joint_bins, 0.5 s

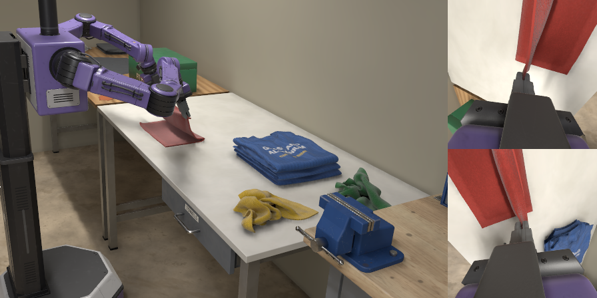R joints 70 40 104 110 -90 -107 12, 528 -115 922, 37 -1 -93, 93 -2 37, 4. L joints 103 46 69 113 -85 -80 3, 532 156 925, 37 0 -93, -93 1 -37, 3. Torso joints 745. Base. Camera -305 -1850 1546, 47 80 -37, 87 -49 5

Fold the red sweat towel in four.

106 147 107 169 49 146 155 0 109 139 113 169 37 127 189 7 127 128 128 128
